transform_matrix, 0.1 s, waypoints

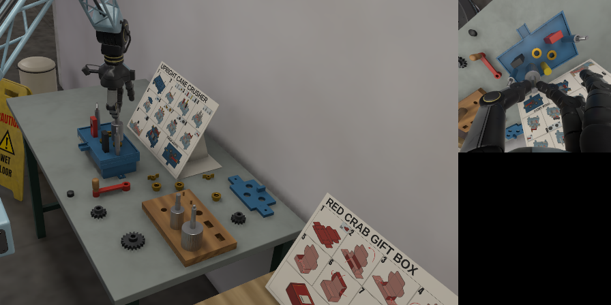R 627 515 215, 4 6 -100, 58 81 7, 6, tips 0 -17 175, 30 95 176, 0 12 178, -30 99 175. Base. Camera 86 -879 973, 51 69 -52, 83 -54 10
matrix: -0.816 0.576 0.044 0.627 0.578 0.814 0.057 0.515 -0.003 0.072 -0.997 0.215; gripper: 0.006; thumb: 0.000 -0.017 0.175; index: 0.030 0.095 0.176; middle: 0.000 0.012 0.178; ring: -0.030 0.099 0.175
base: 0.000 0.000 0.000

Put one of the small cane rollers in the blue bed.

matrix: -0.811 0.584 0.045 0.627 0.586 0.809 0.057 0.515 -0.004 0.072 -0.997 0.205; gripper: 0.000; thumb: 0.000 0.006 0.165; index: 0.030 0.094 0.176; middle: 0.000 -0.022 0.158; ring: -0.030 0.100 0.174
